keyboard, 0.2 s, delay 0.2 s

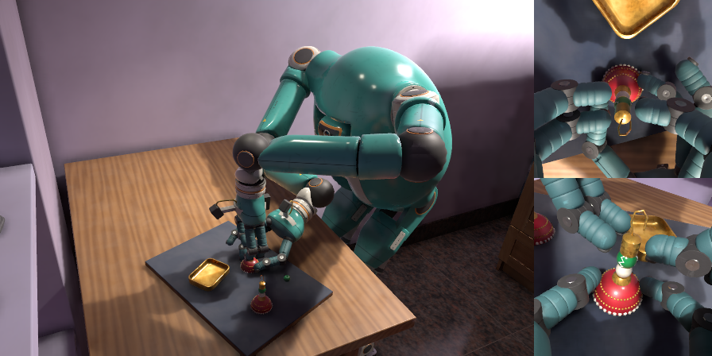R -11 628 757, -67 33 -66, -74 -22 64, 48, tips 0 -26 145, 12 57 147, -12 20 146. L -18 604 752, -1 100 -1, -37 0 93, 16, tips 0 17 130, 12 -16 130, -12 -16 130. Base. Camera 663, 2 49 87, 100 -4 0

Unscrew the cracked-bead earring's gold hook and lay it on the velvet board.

R> x15 L> d1 s1 q10 x8 thumb 0 2 0 index 0 -1 1 middle 0 -1 1
